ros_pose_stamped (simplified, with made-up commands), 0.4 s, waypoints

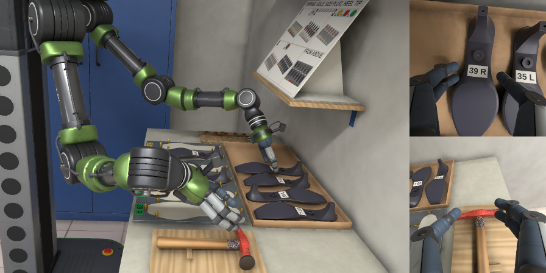R 535 -563 913, 82 0 -58, -2 -100 -3, 56, tips 0 -37 146, 12 36 147, -12 36 147. L 757 -120 840, 44 5 -90, 2 -100 -5, 63, tips 0 41 145, 12 -39 146, -12 -40 146. Base. Camera 374 -1227 1321, 12 94 -33, 99 -9 9
right_pose: {position: {x: 0.5351, y: -0.5627, z: 0.9134}, orientation: {x: -0.888, y: 0.017, z: -0.460, w: 0.007}}
right_gripper: {position: 0.0565}
right_thumb: {thumb_x: 0.0000, thumb_y: -0.0372, thumb_z: 0.1456}
right_index: {index_x: 0.0115, index_y: 0.0363, index_z: 0.1468}
right_middle: {middle_x: -0.0115, middle_y: 0.0363, middle_z: 0.1468}
left_pose: {position: {x: 0.7573, y: -0.1196, z: 0.8398}, orientation: {x: -0.974, y: -0.003, z: -0.226, w: 0.026}}
left_gripper: {position: 0.0634}
left_thumb: {thumb_x: 0.0000, thumb_y: 0.0409, thumb_z: 0.1451}
left_index: {index_x: 0.0115, index_y: -0.0393, index_z: 0.1463}
left_middle: {middle_x: -0.0115, middle_y: -0.0398, middle_z: 0.1464}
base: {forward: 0.0000, left: 0.0000, turn_left: 0.000}

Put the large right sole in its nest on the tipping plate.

right_pose: {position: {x: 0.5352, y: -0.5627, z: 0.9133}, orientation: {x: -0.888, y: 0.017, z: -0.460, w: 0.008}}
right_gripper: {position: 0.0563}
right_thumb: {thumb_x: 0.0000, thumb_y: -0.0374, thumb_z: 0.1456}
right_index: {index_x: 0.0115, index_y: 0.0363, index_z: 0.1471}
right_middle: {middle_x: -0.0115, middle_y: 0.0363, middle_z: 0.1471}
left_pose: {position: {x: 0.7664, y: -0.1183, z: 0.8239}, orientation: {x: -0.981, y: -0.002, z: -0.192, w: 0.026}}
left_gripper: {position: 0.0635}
left_thumb: {thumb_x: 0.0000, thumb_y: 0.0408, thumb_z: 0.1450}
left_index: {index_x: 0.0115, index_y: -0.0393, index_z: 0.1459}
left_middle: {middle_x: -0.0115, middle_y: -0.0399, middle_z: 0.1463}
base: {forward: -0.0001, left: 0.0000, turn_left: 0.000}
